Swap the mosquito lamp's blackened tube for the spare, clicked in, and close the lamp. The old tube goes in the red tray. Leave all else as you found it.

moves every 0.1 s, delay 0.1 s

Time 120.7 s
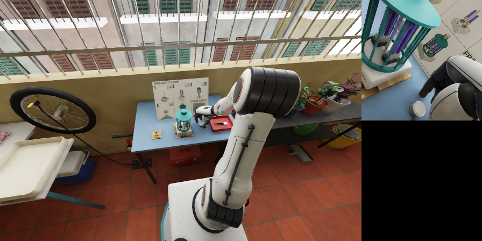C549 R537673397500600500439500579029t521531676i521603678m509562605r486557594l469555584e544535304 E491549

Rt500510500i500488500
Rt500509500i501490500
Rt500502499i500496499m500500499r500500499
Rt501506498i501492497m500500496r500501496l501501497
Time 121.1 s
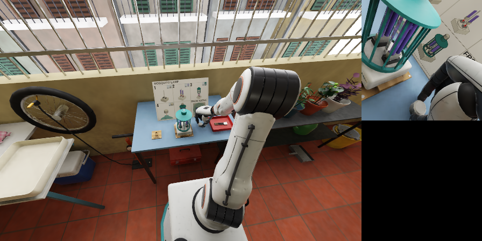C549 R537673397500600500439500579013t521542677i522591679m509562605r486557594l469555584e544535304 E491549

Rt501512496i502487495m500500495r500500496l501501496
Ri502489497m500500495r500500496
Rt501514496i501489497m500500495r500500496l501501496
R501496499m500500496r500500496
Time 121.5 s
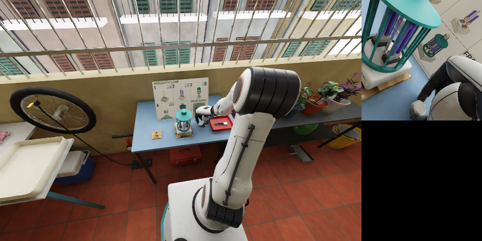C549 R537673397500600500439500579012t521542676i522590677m509562600r486557589l470556580e544535304 E491549

R501491499t501513497i501488497m500500496r500501496l501501497
R500488499m500500496r500501496l500501497
R500489499
R500492499t501512497m500500496r499501496l500501497
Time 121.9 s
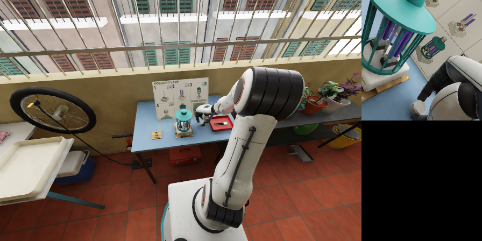C549 R537669397500600500439500579012t522543676i522590678m509562594r486558584l470558576e543534302 E491549

hold
Ri502487496m500501497r500501497l500501498
Rm500502498r500502498
hold
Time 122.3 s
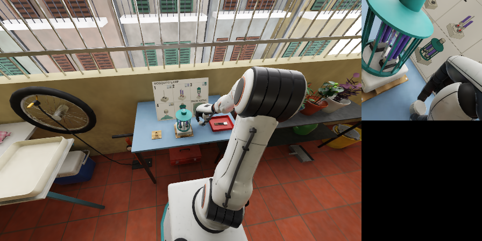C549 R537668397500600500439500579012t522543676i522590677m509563590r486559580l469559573e543534301 E491549

R500493499
R500483499
R500471499
R500461500
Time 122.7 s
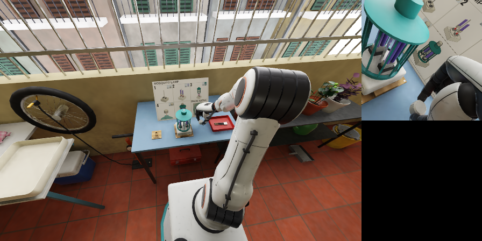C549 R537661397500600500439500579013t522543676i522590677m509564589r486560580l469559573e542532297 E491549

R499454499
R498450499
R494450497499499500500
R489451496499498500500
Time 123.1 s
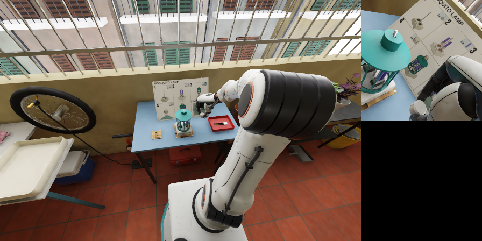C549 R536641397500600501438500579013t522543676i522590677m509564589r486560580l469559573e539528285 E491549

R485457494499490500500
R484467494499478500500
R483475494499470501500
R481477494499467501500
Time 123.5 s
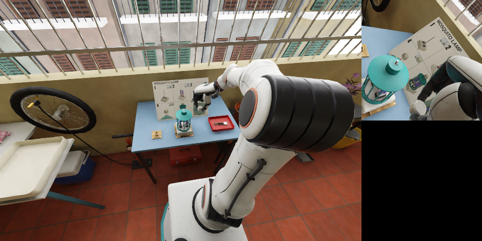C549 R530627395501600501423500563013t522543676i522590677m509564589r486560580l469559573e538527282 E491549

R478478493498466501500
R476479492498466501500
R475480491498467501500
R474480491498468501500
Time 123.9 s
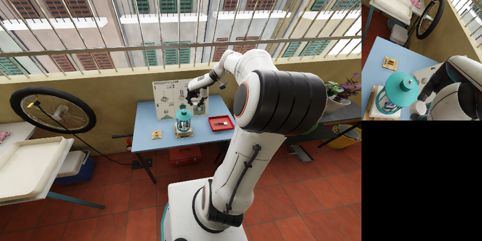C549 R520617392501600502402500518013t522543676i522590677m509564589r486560580l469559573e538529289 E491549

R473481491498467500500
R475483491498467500500
R478489492498470501500
R481499493498477501500
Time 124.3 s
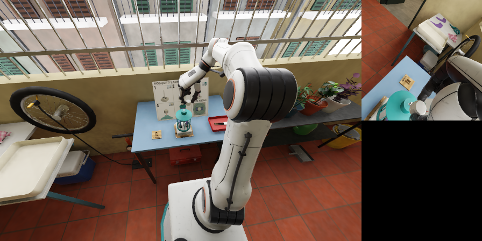C549 R509609388500600502405501470013t522543676i522590677m509564589r486560580l469559573e536532298 E491549

R486508495498486500500
R493514497498494500500
R498513499
hold
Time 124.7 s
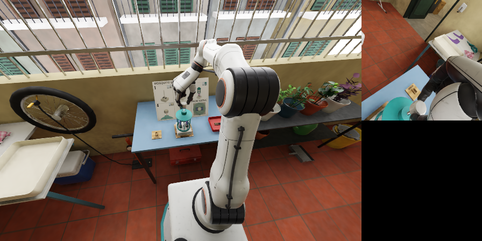C549 R505613386500600500412500453013t522543676i522590677m509564589r486560580l469559573e534534304 E491549

hold
hold
hold
R501505498
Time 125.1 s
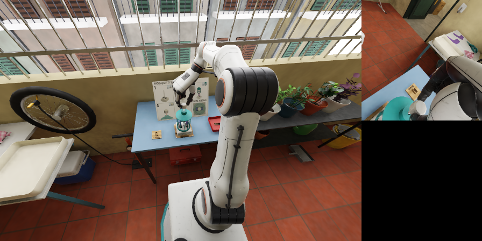C549 R504614386500600500412500453013t522543676i522590677m509564589r486560580l469559573e534535305 E491549

R501510497
R501511497
R501509499
R501508499
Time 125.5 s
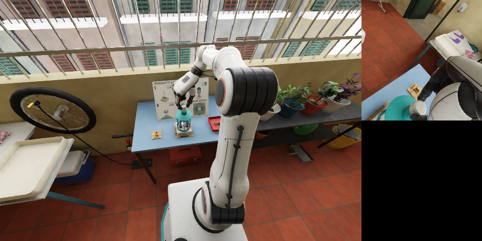C549 R505618386500600500412500453013t522543676i522590677m509564589r486560580l469559573e534535305 E491549

R501507499
R501504498500504500500
R500500498500510500500
R501500498501520500500
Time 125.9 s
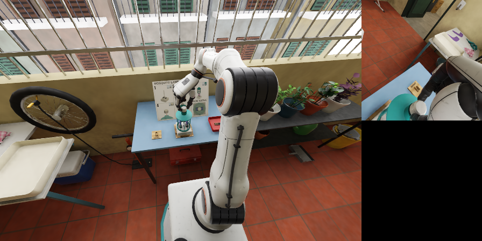C549 R505621386500600499409500459013t521543676i522590677m509564589r486560580l469559573e534534304 E491549

R501500499501530501500
R501500498501538501500
R500500498501545500500
R500500498502545500500
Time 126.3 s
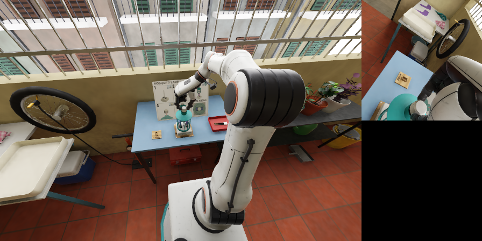C549 R504621386500600499400500504013t521543676i522590677m509564589r486560580l469559573e535530294 E491549

R501500498502541501500
R501500498502538500500
R500500499502533500500
R500499499502528500500
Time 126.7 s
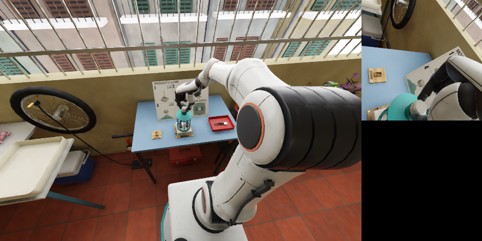C549 R504621386500600498420501561013t521543676i522590677m509564589r486560580l469559573e534526274 E491549

R500500498502526500500
R500500498502525499500
R500500499501523499500
R500500499501521500500
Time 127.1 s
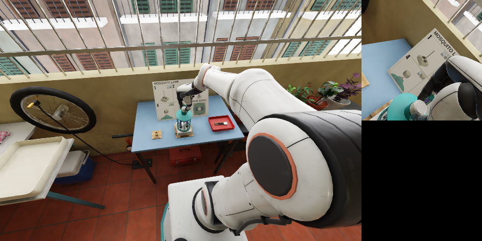C549 R504621386500600499450501586013t521543676i522590677m509564589r486560580l469559573e534526263 E491549

R500500499501520500500
R499500499501520499500
R499500499501519499500
R499500499500519499500
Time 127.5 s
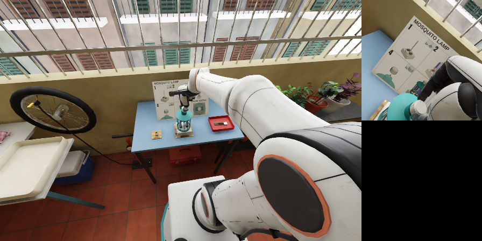C549 R504621386499600500478500598013t520543676i522590677m509564589r486560580l469559573e536526259 E491549

R500500499500520499500
R499500500500522499500
R499500500500523500500
R500500500500523499500
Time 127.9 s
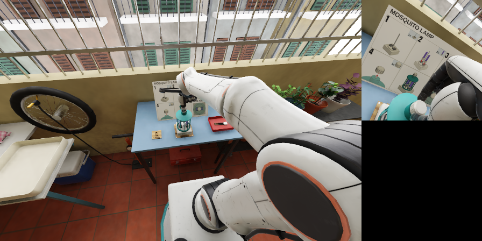C549 R504621386499600500510501600013t520543676i522590677m509564589r486560580l469559573e536526258 E491549

R500500500500524499500
R499500500500532499500t504512497i502487497r499501499
R500500500500540499500
R500500501500545499500
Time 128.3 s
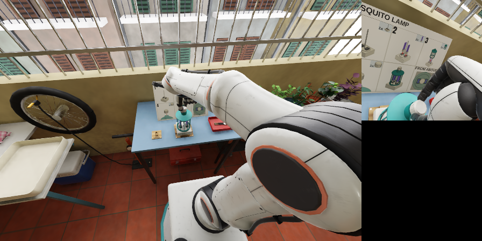C549 R504621386499600500552500586013t521543676i522591678m509564589r486560580l469559573e535526264 E491549

R500500501499548499500
R500500501499551499500
R500500501498553500500
R501501500498555500500
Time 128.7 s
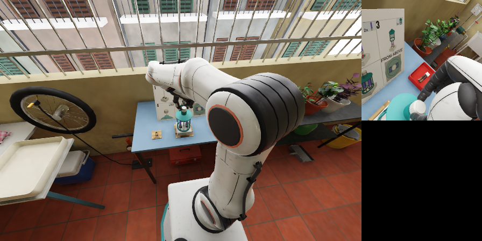C549 R504621386499600502596500528013t522543676i522590678m509564589r485561579l469559573e525528282 E491549

R502501500498555500500
R502500500498556500500
R502500500498555500500
R502501500499555501500t501512497
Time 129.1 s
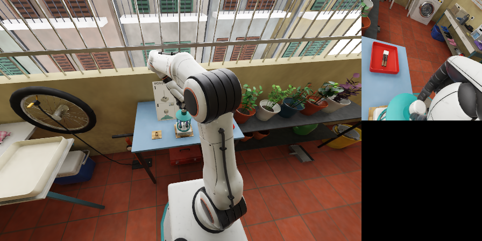C549 R505621386500600501580500439013t523543676i522590678m509564589r485561579l469559573e516539309 E491549

R502501499499555501500
R502501499499553501500
R502501499499549501500
R503500498500544502500
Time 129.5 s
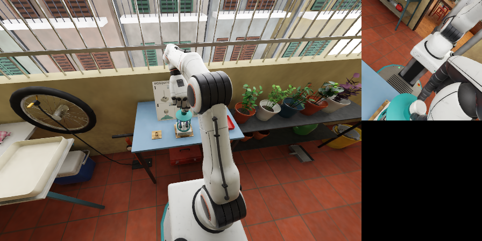C549 R505621386501600500522500402013t522543676i522590678m509564589r485561579l469559573e519544318 E491549

R502500499500530502500
R502500499500513501500
hold
hold
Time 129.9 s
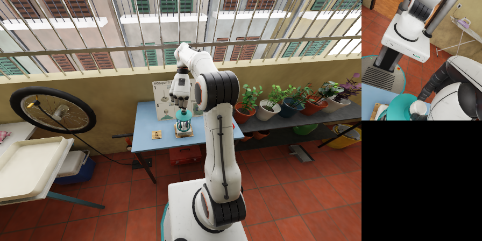C549 R505621386501600500486500401013t521543676i522590678m509564589r485561579l469559573e524545320 E491549

R501498499t502511497i502489497
R500497498500499501500t501505499i501495499
R500498498500494501500t499500500i499500500
R500498498500487500500t500499500i500501500
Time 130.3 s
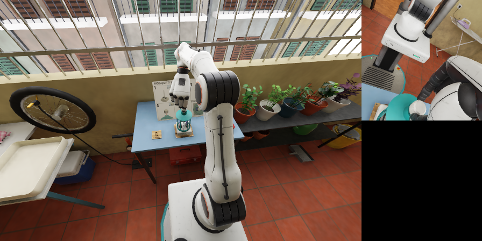C549 R505621386500600500488500401014t522542676i522591678m509564589r485561579l469559573e524544319 E491549

R500498499500474499500t500499500i500502500
R500499499500462500500t499498500i500502500
R500500499500455500500t500497500i500504500
R500499499500448499500t500493500i500505500m500497505r500500504l501497504
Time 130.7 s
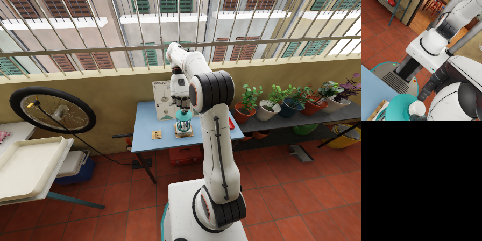C549 R505621386498600500532501405018t522540676i522593678m509564589r485561579l469559573e520544318 E491549

R500498499501443498500t500495500i500505500m500499508r500498505l501497505
R500498499501442498500m500500508r500497510l501498508
R500498499501443499500m499500509r500499506l501499506
R500498499501444499500m499499507r500500505l501499505
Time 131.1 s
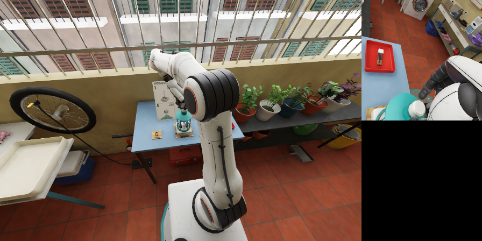C549 R505621386499600500592501461025t521534676i522599678m509563598r486558588l469556580e517537306 E491549

R500498499501445499500m500499505r500500503
R499498499501447499500m500500503r500500503l500500503
R499498498501447500500r500500502
R500498498502449500500r500499502
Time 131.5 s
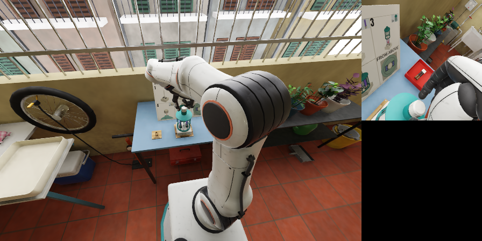C549 R505621386500600498591501541025t521534676i522600678m509561604r486558592l469555584e524529285 E491549

R501498498502450501500l501500500
R501498499502457501500
R501498499502465501500
R500499499501469501500
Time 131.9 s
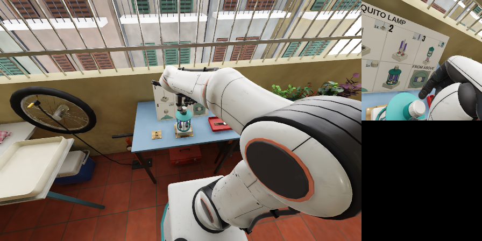C549 R504621386501600499543501590025t521534676i522600678m509561605r486557594l470555585e534526267 E491549

R501499499501471501500
R502498499501475502500
R502498500501478502500
R501498500501480501500
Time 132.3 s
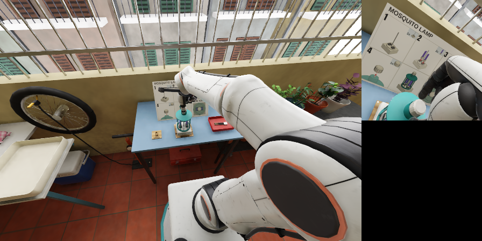C549 R504621386501600499499501600025t521534676i522600678m509561605r486557594l470555585e536526259 E491549

R501499500501481501500
R501499500501481501500
R502499500501480501500
R501499500500480501500
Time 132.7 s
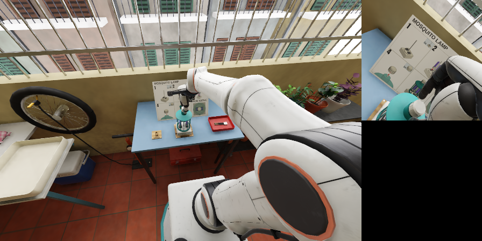C549 R504621386501600500473500596025t521534676i522600678m509561605r486557594l470555585e536526258 E491549

R501499500500480501500
R501500500500479501500
R501500500499479501500
R501499501499479501500
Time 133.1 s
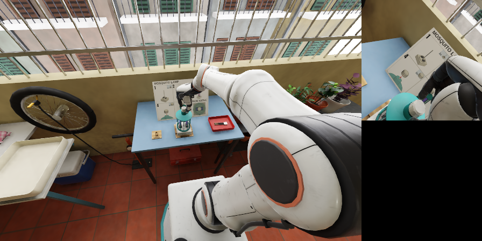C549 R504621386501600500444500583025t521534676i522600678m509561605r486557594l470555585e535526262 E491549

R501499500499475501500
R500500499499471501500
R501500500499468501500
R501500500499465501500
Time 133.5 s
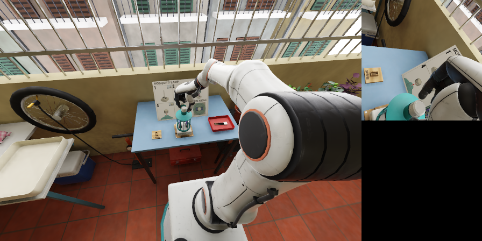C549 R504620386501600501416501554025t521534676i522600678m509561605r486557594l470555585e534526271 E491549

R501500500499461501500
R501500500498456500500
R501500500498453500500
R500501499498452500500
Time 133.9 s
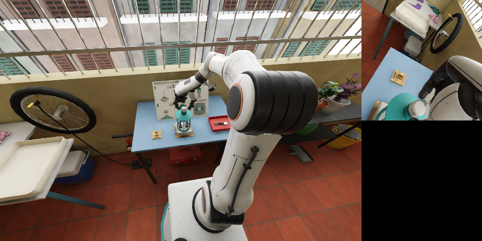C549 R504620386500600502401500486025t521534676i522600678m509561605r486557594l470555585e535531294 E491549

R500500499497462500500
R500500500497482499500
hold
hold
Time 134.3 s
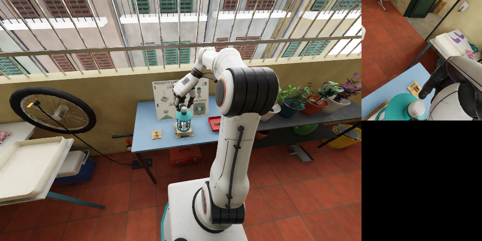C549 R504620386500600501412500452025t521534676i522600678m509561605r486557594l470555585e534535304 E491549

hold
Rt500504501i499495500
R501499498t500510500i500489500
Rt500511500i500488500
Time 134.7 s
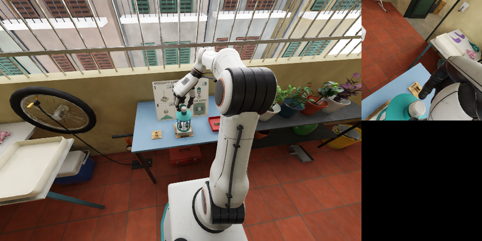C549 R504621386500600500412500453022t521536677i522597678m509561605r486557594l470555585e534535305 E491549

Rt500503499i500497499
R501499499500501500500t501506499i501494498m500500498r500500498l500500498
R501500499500504500500t501512497i502488496m500500495r500500496l501500496
R501499499500513500500t501514496i502486496r500500496l501501496
